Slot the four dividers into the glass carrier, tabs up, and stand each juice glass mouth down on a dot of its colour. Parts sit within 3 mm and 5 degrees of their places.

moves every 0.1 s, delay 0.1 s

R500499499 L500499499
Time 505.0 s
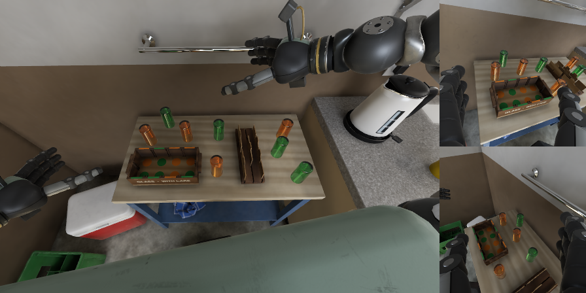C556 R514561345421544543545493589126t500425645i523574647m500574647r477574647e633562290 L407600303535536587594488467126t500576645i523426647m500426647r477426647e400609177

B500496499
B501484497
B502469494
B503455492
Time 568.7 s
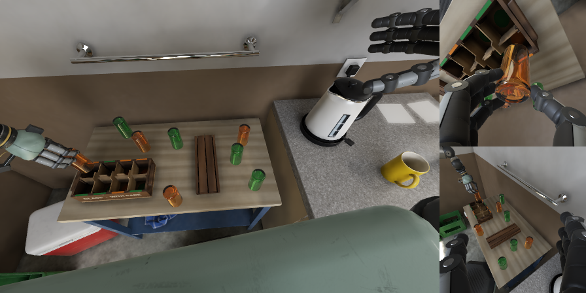C556 R567540321421544543545493589126t500425645i523574647m500574647r477574647e633526210 L372628327526593525423504564045t500532644i523478646m500469647r477483646e356547237

L499530499
L500531499e501506506
L501530499e501504507
L500526499
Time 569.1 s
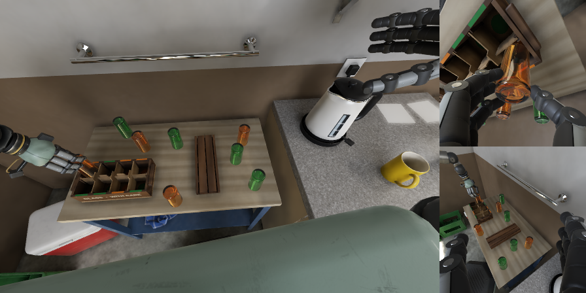C556 R567540321421544543545493589126t500425645i523574647m500574647r477574647e633526209 L372641327527593523424507564045t500532644i523478646m500469647r477483646e357549241

L500518498
L500512498
hold
hold
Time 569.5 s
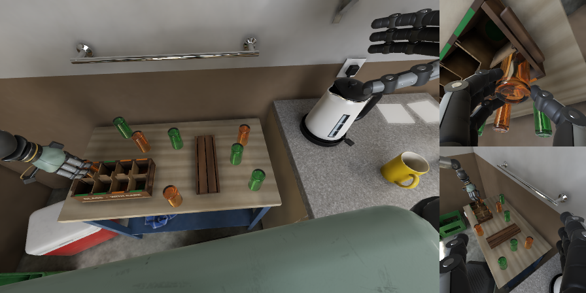C556 R567541321421544543545493589126t500425645i523574647m500574647r477574647e633526210 L372649327527593523424506564045t500532644i523478646m500469647r477483646e357551242

L501499499
hold
Lt500484496i500508498m500509498r500508497
Lt500495499i500503499m500503499r500503499
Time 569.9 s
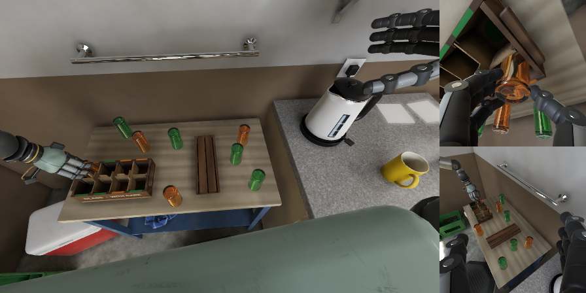C556 R567541321421544543545493589126t500425645i523574647m500574647r477574647e633526210 L372649327527593523423506564046t500533645i523478646m500469647r477482646e357551242

L500498499t500501500i500499500m500499500r500499500
hold
Li500499500m500499500r500499500
Lt500501500i500499500m500499500r500499500
Lt500503500i500497500m500497500r500497500
Lt500507500i500490500m500494500r500491500
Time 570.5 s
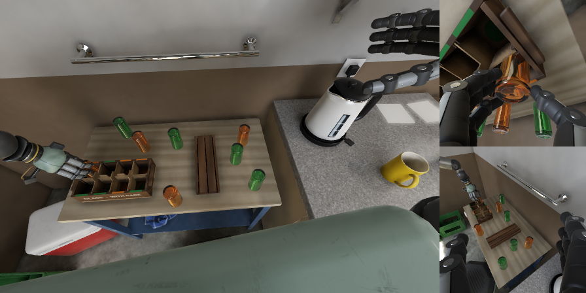C556 R567541321421544543545493589126t500425645i523574647m500574647r477574647e633526210 L372648327527593523423506564049t500534645i523476647m500467647r477480647e357551242

Lt500510500i500484500m500491500r500484500
Lm500492500r500482500
L501494500t500505500m500496500
L501482501t500501500m500499500
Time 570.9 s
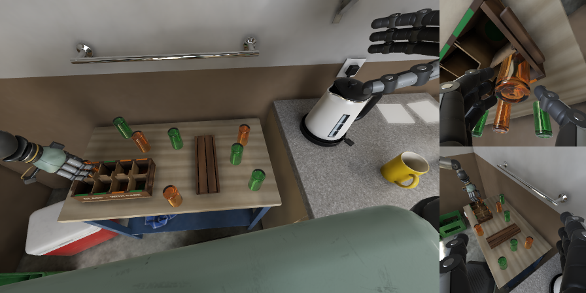C556 R567541321421544543545493589126t500425645i523574647m500574647r477574647e633526210 L372648327527593523423506564066t500543645i523462647m500459647r477465647e357551242

L503473510500498500500t500499500m500501500
L507472525500495501500
L511476540501493501500
L512483547501492500500
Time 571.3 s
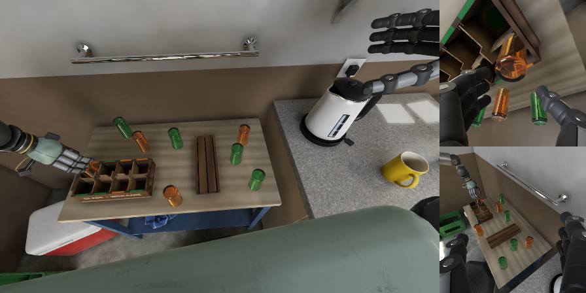C556 R567540322421544543545493589126t500425645i523574647m500574647r477574647e633526210 L374638335525594525420506560066t500543645i523460647m500459647r477460647e359548248

L513490550501491500500
L513494550501491501500e518497543
L514497550501491501500e521499544
L513499550501491501500e525502545
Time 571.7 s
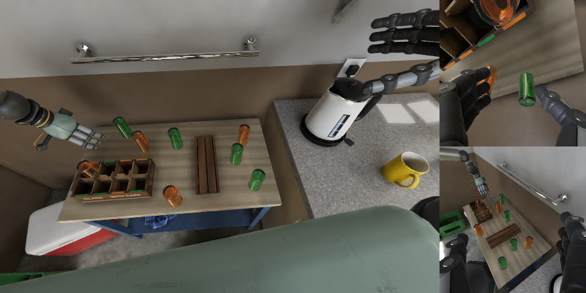C556 R567541321421544543545493589126t500425645i523574647m500574647r477574647e633526209 L379634357522593529413505550065t500542645i523460647m500459647r477460647e366547266

L513504549501492501500e530505545
L513507549502492501500e533507543
L511512542502493500500e531511539
L508514530501495500500
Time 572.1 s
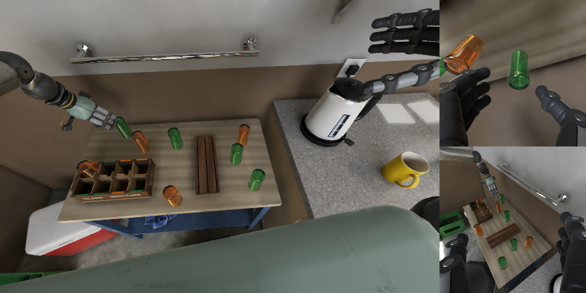C556 R567541321421544543545493589126t500425645i523574647m500574647r477574647e633526209 L384636378518593532408504539065t500542645i523460647m500459647r477460647e379550285

L504512516501497501500
L501505505
L500500500501499500500
hold
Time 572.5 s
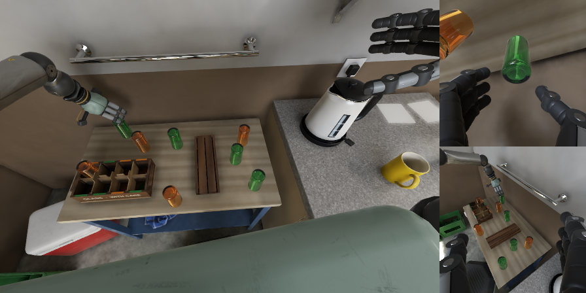C556 R567541321421544543545493589126t500425645i523574647m500574647r477574647e633526209 L386641385516593533406504535065t500542645i523460647m500459647r477460647e384552289

L500499499
L499504499t500497500i500503500m500503500r500503500
L498513500t500495500i500505500m500505500r500505500
L498519500t500495500m500505500
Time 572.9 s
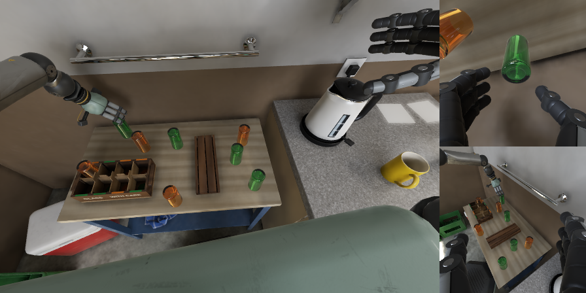C556 R567541321421544543545493589126t500425645i523574647m500574647r477574647e633526209 L385642385516593534406504535063t500542645i523461647m500461647r477461647e384554289

L499520499t500495500i500505500m500505500r500505500
L499515499t500495500i500505500m500505500r500505500
L500510498t500495500i500505500m500505500r500505500
L501504498t500495500i500505500m500505500r500505500
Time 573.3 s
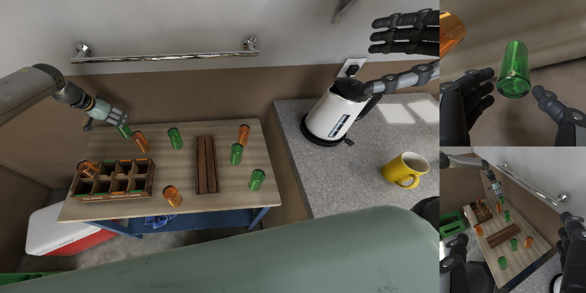C556 R567541321421544543545493589126t500425645i523574647m500574647r477574647e633526209 L385650385516593533406504535052t500536645i523467647m500466647r477467647e386558290

Lt500495500i500505500m500505500r500505500
L500500499t500501500i500505500m500501500r500505500
Lt500501500i500505500r500505500
Li500505500r500505500
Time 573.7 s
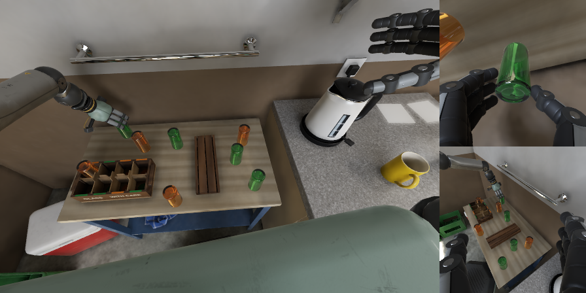C556 R567541321421544543545493589126t500425645i523574647m500574647r477574647e633526209 L385651385516593534406504535048t500535645i523473647m500468647r477473647e386559291

Li500505500r500505500
Li500505500r500505500
Li500500499r500505500
Li500499500r500505500
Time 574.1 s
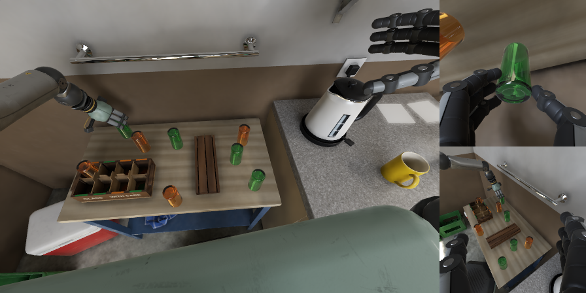C556 R567541321421544543545493589126t500425645i523574647m500574647r477574647e633526209 L385651385516593534406504535049t500536645i523477647m500469647r477478647e386559291

Lr500505500
Lr500505500
Lr500501500
Lt500492499i500504499m500504499r500503499
Lt500483496i500508498m500509498r500507497
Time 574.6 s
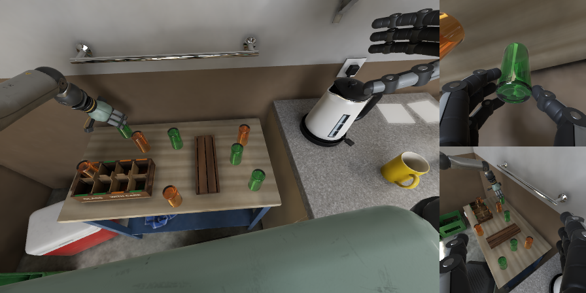C556 R567541321421544543545493589126t500425645i523574647m500574647r477574647e633526209 L385651385516593534406504535049t500535645i523476647m500469647r477482647e386559291

Lt500477494i500512497m500512498r500511496
Lm500512498
Lt500484496i500509498m500511498r500509497
L500492497t500485497i500508498m500510498r500508498
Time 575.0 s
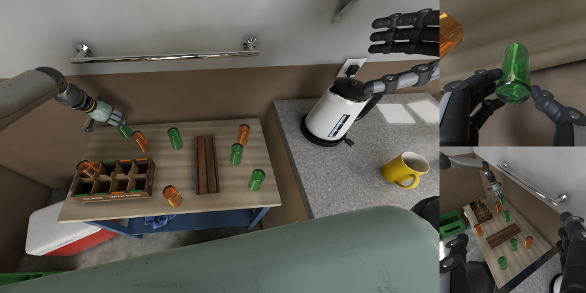C556 R567541321421544543545493589126t500425645i523574647m500574647r477574647e633526209 L385651385516593534406504535045t500533645i523478646m500470647r477484646e386559291

L499478494500502500500
L497465486500503500500t500484496r500508497
L495459473500504499500t500482495i500509497m500511497r500509496
L493460462500506499500t500479494i500510497m500513497r500510496
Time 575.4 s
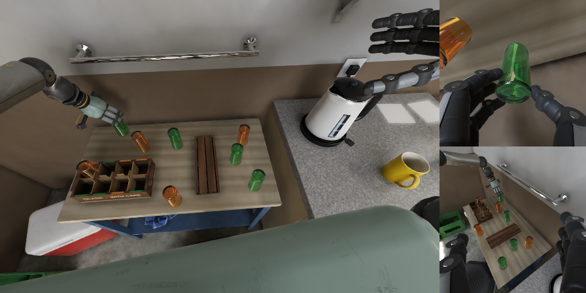C556 R567541321421544543545493589126t500425645i523574647m500574647r477574647e633526208 L384639379517593533408504538045t500533645i523478646m500470647r477484646e378551283

L492465455500507500500t500478494i500511497r500511496
L492471453500506500500
L492475451499507499500e475487457
L491477450499507499500e479490457
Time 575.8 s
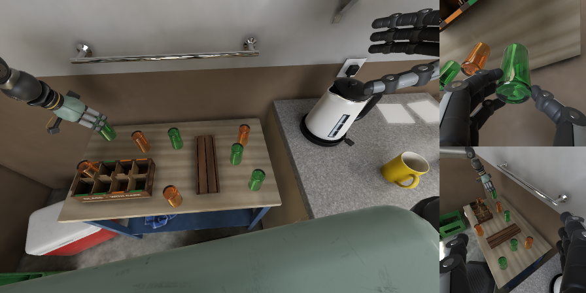C556 R567540321421544543545493589126t500425645i523574647m500574647r477574647e633526209 L381625360521593531412503547045t500533645i523478646m500470647r477484646e365544264

L491480449499507499500e481493455
L491482447500507500500
L491484445500507500500
L491487446499507499500
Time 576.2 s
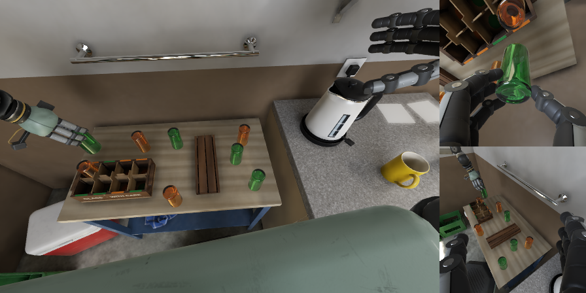C556 R567540321421544543545493589126t500425645i523574647m500574647r477574647e633526209 L378619340523593530416503555045t500533645i523478646m500470647r477484646e359543248

L492492446499507499500
L492500448499506500500
L492512453499506500500
L494521465500504499500
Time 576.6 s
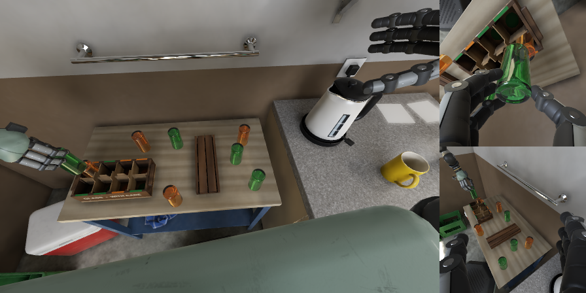C556 R567540322421544543545493589126t500425645i523574647m500574647r477574647e633526210 L374618316526593527423503563045t500533645i523478646m500470647r477484646e356547224

L498526481500502499500
L500522494
L500512499
L500502500
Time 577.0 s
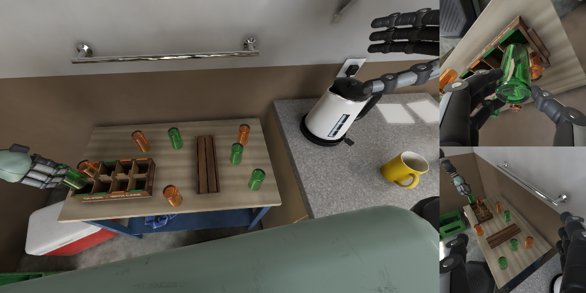C556 R567540322421544543545493589126t500425645i523574647m500574647r477574647e633526210 L373628311527593526424504565045t500533645i523478646m500470647r477484646e356550220

hold
hold
hold
L501510500499500501500
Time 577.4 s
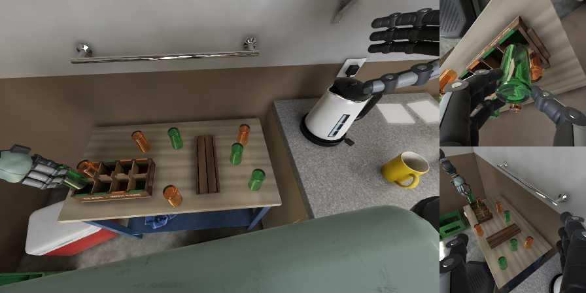C556 R567540322421544543545493589126t500425645i523574647m500574647r477574647e633526210 L373627311527593526424504565045t500533645i523478646m500470647r477484646e356550220

L502522500498500501500
L502530499
L502531499
L501531498
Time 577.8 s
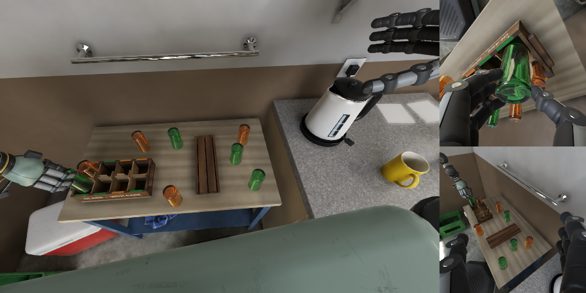C556 R567540322421544543545493589126t500425645i523574647m500574647r477574647e633526210 L373639312527593524424505565045t500533645i523478646m500470647r477484646e356551223

L500527498
L500519498
L500511499
L501504499
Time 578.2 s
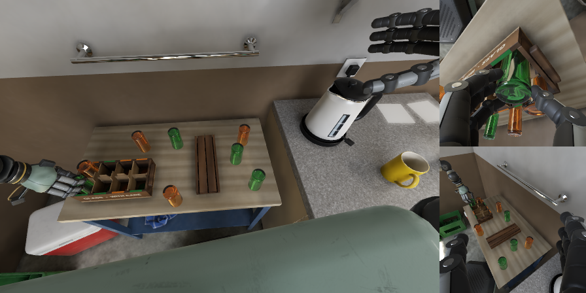C556 R567540322421544543545493589126t500425645i523574647m500574647r477574647e633526210 L373649311527593524424505565045t500533645i523478646m500470647r477484646e356552225

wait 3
Lt500489498i500505499m500507499r500505499
Lt500501500i500501500m500501500r500501500
L500498499i500499500m500499500r500499500
hold
Lt500500499i500499500m500499500r500499500
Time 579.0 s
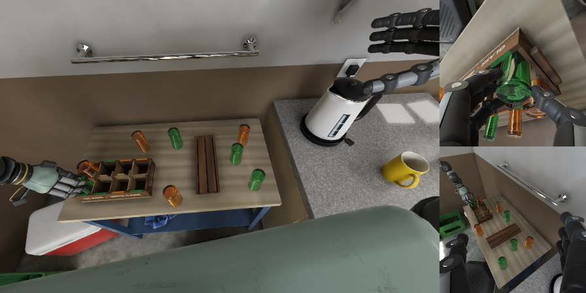C556 R567540322421544543545493589126t500425645i523574647m500574647r477574647e633526210 L373649311526593524424505565048t500535645i523477647m500469647r477483647e356552225

Li500499500m500499500r500499500
Lt500504500i500494500m500495500r500494500
Lt500509500i500486499m500492499r500485499
Lt500512500i500483499m500490499r500479499
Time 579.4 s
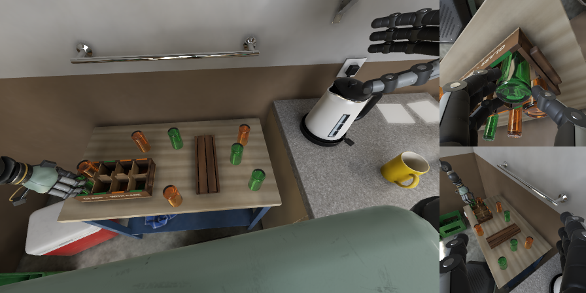C556 R567540322421544543545493589126t500425645i523574647m500574647r477574647e633526210 L373649311526593525424505565051t500536644i523475647m500467647r477481647e356552225

L501494499t500508500i500488500m500494500r500482500
L501482500t500503500i500495500r500489500
L508474506500500501500t500499500m500501500
Re500499500 L523474516t500498500m500501500r500499500e500491514
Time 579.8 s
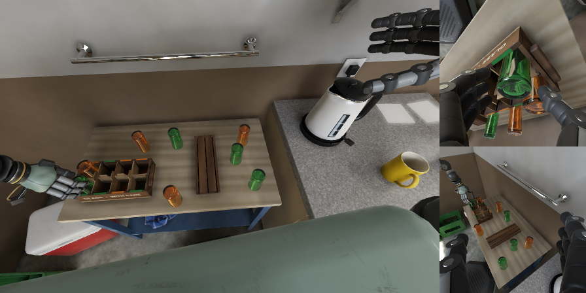C556 R567540322421544543545493589126t500425645i523574647m500574647r477574647e633526210 L374644312526593525424504564068t500545645i523460646m500459647r477461646e356551224

L536480525t500497500
L541486531499500501500
L544492531
L544494532
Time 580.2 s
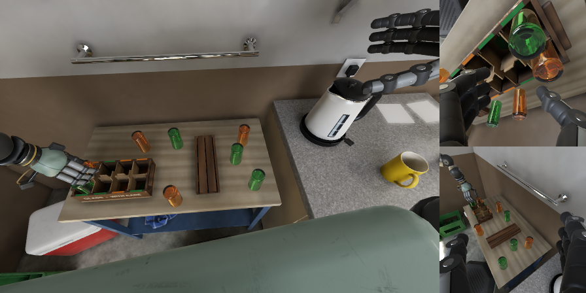C556 R567541322421544543545493589126t500425645i523574647m500574647r477574647e633526210 L389637323525594524424504565065t500543645i523460646m500460646r477460646e357548239

L543496530500500501500e511493544
L543496531500500501500e515493547
L544497532e517493547
L544499531499500500500e521498547
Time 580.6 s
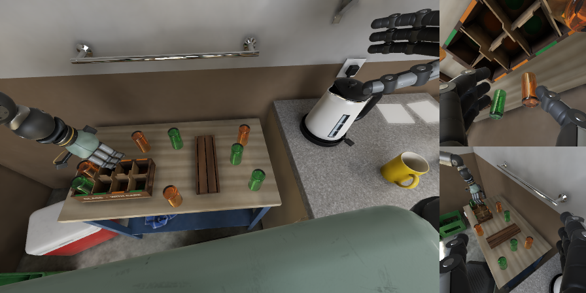C556 R567541321421544543545493589126t500425645i523574647m500574647r477574647e633526210 L405635335524594523424504565065t500542645i523460646m500460646r477460646e360546253

L543499531499500501500e525498547
L543500531
L543499531
L543501530500500501500
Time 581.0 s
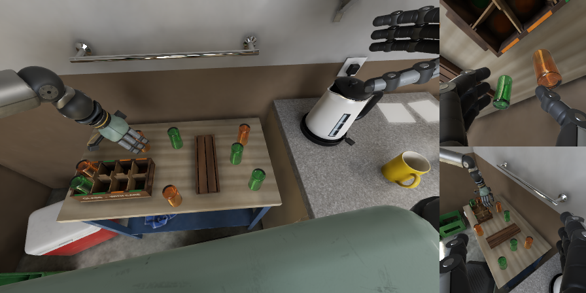C556 R567540321421544543545493589126t500425645i523574647m500574647r477574647e633526209 L426634351523595521424504564065t500542645i523460646m500460646r477460646e373544277

L543504530
L541506530
L537509527e538504532
L527510519500500501500e529504524
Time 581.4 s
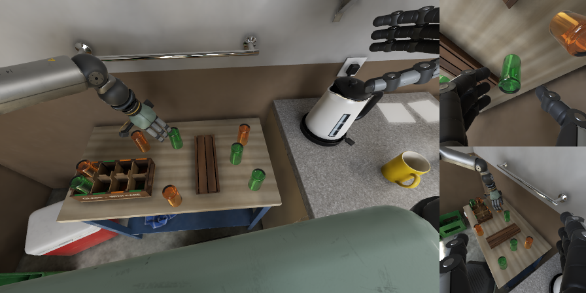C556 R567540321421544543545493589126t500425645i523574647m500574647r477574647e632525209 L444637364522595521424504564065t500542645i523460646m500460646r477460646e389546293

L516509511
L505505503
L500500500
hold
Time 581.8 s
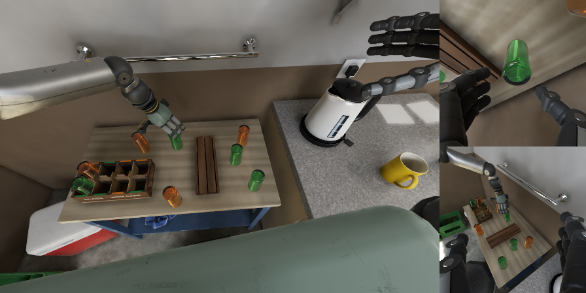C556 R567542321421544543545493589126t500425645i523574647m500574647r477574647e632526209 L450642369521596520423504564065t500542645i523460646m500460646r477460646e394549297

hold
hold
hold
L498500499
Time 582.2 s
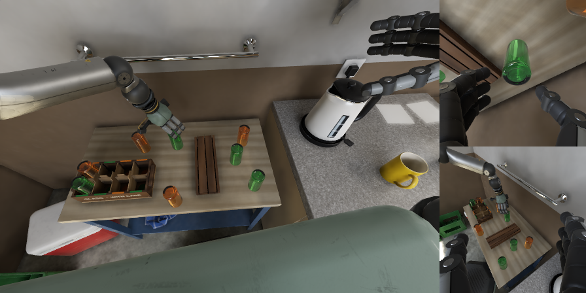C556 R567542321421544543545493589126t500425645i523574647m500574647r477574647e632526209 L451642369522595520423503564065t500542645i523460646m500460646r477460646e394549297

hold
hold
hold
L498508499t500498500i500501500m500501500r500501500
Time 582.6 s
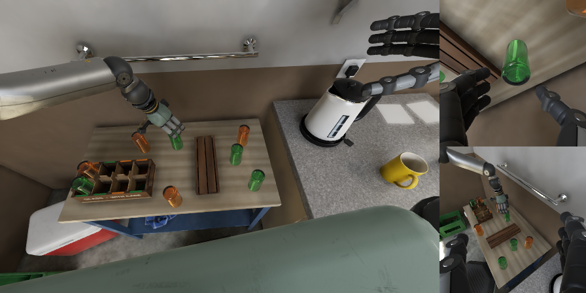C556 R567542321421544543545493589126t500425645i523574647m500574647r477574647e632526209 L450642369522595520424503564065t500542645i523460646m500460646r477460646e394549297

L497517500500501499500t500495500i500505500m500505500r500505500
L497520500
L498517500t500495500i500505500m500505500r500505500
L499512499t500495500i500505500m500505500r500505500
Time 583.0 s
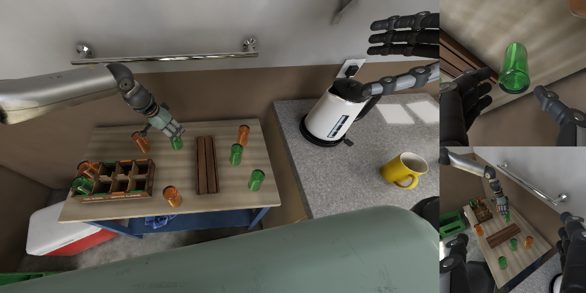C556 R567542321421544543545493589126t500425645i523574647m500574647r477574647e632526209 L450648369523595520424504565059t500539645i523463646m500463646r477463646e394552297

L500506499t500495500i500505500m500505500r500505500
Lt500495500i500505500m500505500r500505500
Lt500495500i500505500m500505500r500505500
Lt500501500i500505500m500501500r500505500
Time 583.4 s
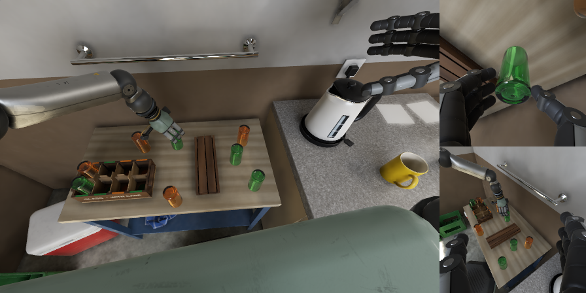C556 R567542321421544543545493589126t500425645i523574647m500574647r477574647e632526209 L450651369522595520424504565049t500534645i523469646m500468647r477469646e395555298

Li500505500r500505500
Li500505500r500505500
Li500505500r500505500
Li500505500r500505500
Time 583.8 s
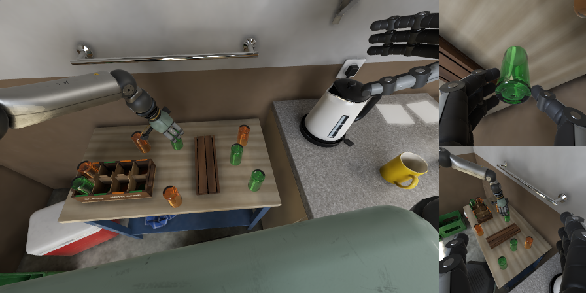C556 R567542321421544543545493589126t500425645i523574647m500574647r477574647e632526209 L450651369522595520424504565050t500536645i523475646m500468647r477475646e395555298

Li500505500r500505500
Li500505500r500504500
Li500499500r500505500
Li500499500r500505500
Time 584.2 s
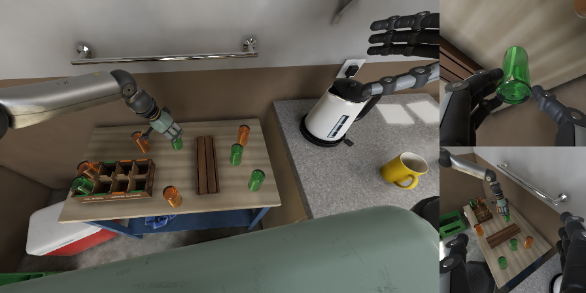C556 R567542321421544543545493589126t500425645i523574647m500574647r477574647e632526209 L450651369523595520424504565050t500536645i523479647m500468647r477480646e395555298

Li500501500r500499500
Lt500491499i500506499m500504500r500503499
Lt500483496i500510497m500509498r500507497
Lt500477494i500512496m500511497r500511496
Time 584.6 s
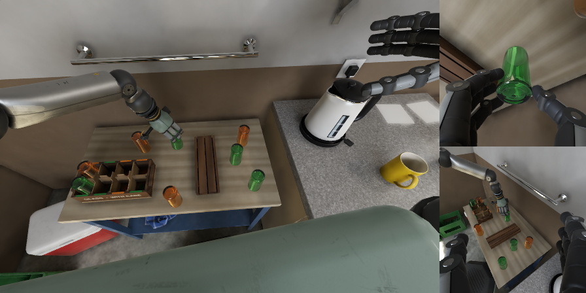C556 R567542321421544543545493589126t500425645i523574647m500574647r477574647e632526209 L450651369522595520424504565047t500534645i523480647m500470647r477481646e395555298

hold
L499497498t500484497i500509498m500509499r500509498
L495486496t500486497i500508498m500508499
L488473492
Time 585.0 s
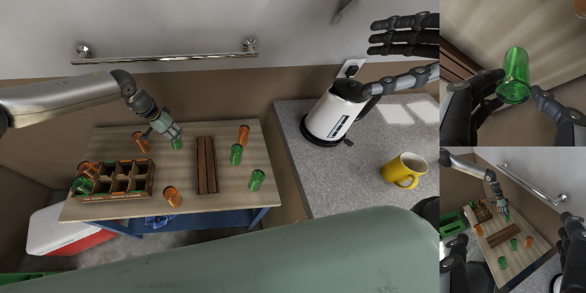C556 R567542321421544543545493589126t500425645i523574647m500574647r477574647e632526209 L449649369522595520424504565045t500533644i523481647m500470647r477482647e394553297

L476468484t500484496i500509497m500509498r500509497
L465469477e467480474
L460474473t500482496i500510497m500510498r500510497e467484470
L457477471t500480495i500511496m500512497r500511496e467488466
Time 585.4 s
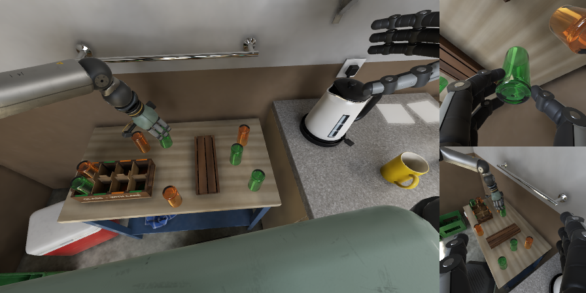C556 R567541321421544543545493589126t500425645i523574647m500574647r477574647e632526209 L436636360522595521424504565045t500533644i523481647m500470647r477482647e381545286

L458481472t500479494i500512496r500512495e471489466
L456483471
L456485470r500512496
L457487470
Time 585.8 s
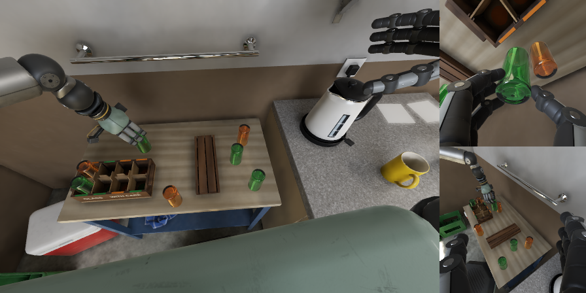C556 R567541321421544543545493589126t500425645i523574647m500574647r477574647e633526209 L417629348522595521424504565045t500533644i523481647m500471646r477482646e368542269

L456488470
L455490470
L456493471
L457496471
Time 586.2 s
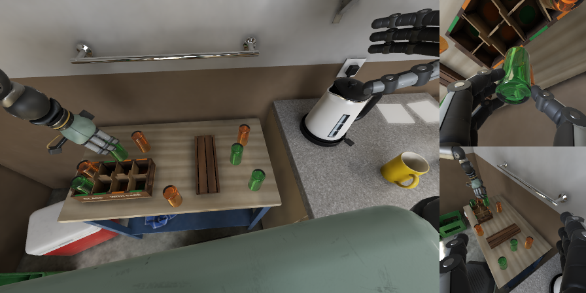C556 R567541321421544543545493589126t500425645i523574647m500574647r477574647e633526209 L399625335523595521424504565045t500533644i523481647m500471647r477482646e360542252

L466502477e491502471
L477507484e495502482
L490505492e498502493
L497501497e500500499
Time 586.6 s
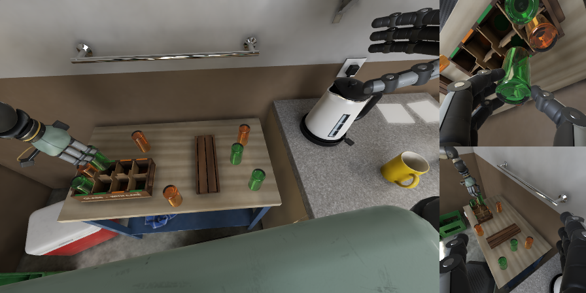C556 R567541322421544543545493589126t500425645i523574647m500574647r477574647e633526210 L388627328523595521424504565045t500533644i523481647m500471647r477482646e358544243

hold
hold
hold
hold
hold
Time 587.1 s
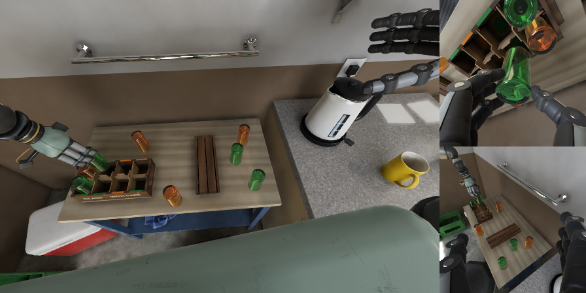C556 R567540321421544543545493589126t500425645i523574647m500574647r477574647e633526210 L388627328522595520424504565045t500533644i523481647m500471647r477482646e358543243

L501499500
hold
hold
hold
L501508498499500498500
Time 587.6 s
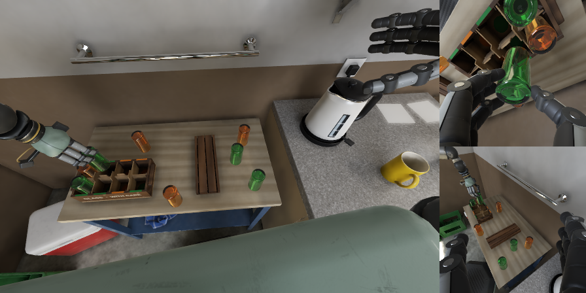C556 R567541321421544543545493589126t500425645i523574647m500574647r477574647e633526209 L388627328522595520424504565045t500533644i523481647m500471647r477482646e358543243

L502519498498500497500
L501528498498500498500
L501531500
L501532499
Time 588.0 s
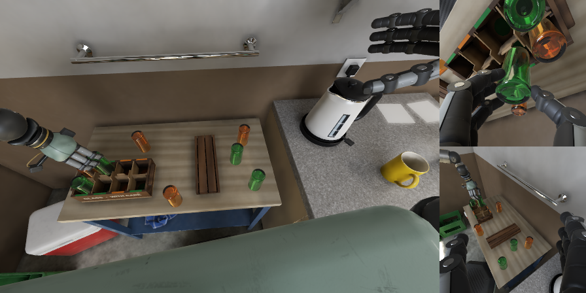C556 R567541321421544543545493589126t500425645i523574647m500574647r477574647e633526210 L389638328525595518424508565045t500533644i523481647m500471647r477482646e358547246

L500528498
L500520498
L500511499
L500504499
